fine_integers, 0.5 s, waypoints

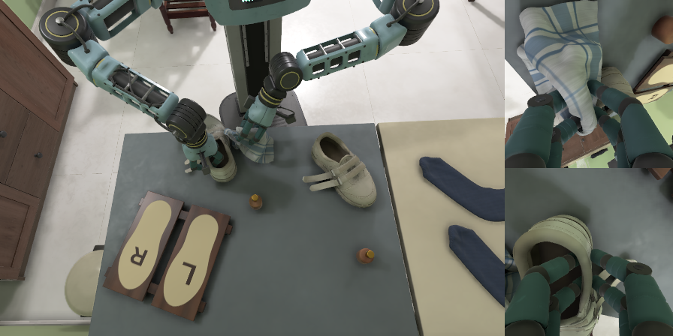R 448 -260 53, 0 0 -100, 10 -99 0, 1, tips 19 -10 130, 19 8 130, -19 8 130, -19 -7 131. L 418 -136 84, 19 -54 -82, 89 -26 37, 0, tips 20 4 132, 19 -10 133, -19 -4 131, -19 9 133. Base. Camera 818 -168 795, -39 4 -92, 23 97 -6
44803,-25993,5267,-31371,-1647,-21,111,1852,-960,12966,1857,772,13021,-1857,780,13040,-1857,-661,13056,41809,-13605,8350,21109,14311,-2011,0,1959,425,13217,1857,-964,13255,-1857,-367,13055,-1857,897,13291,0,0,0

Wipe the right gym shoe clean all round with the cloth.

44821,-26049,4972,-31357,-1666,-19,0,1860,1373,11558,1857,-2713,10434,-1857,-2757,10357,-1857,2808,10357,45253,-15812,5230,18573,17780,-3257,0,1860,-2480,11236,1857,3212,10072,-1857,3230,10157,-1857,-3296,9994,7,-7,-1
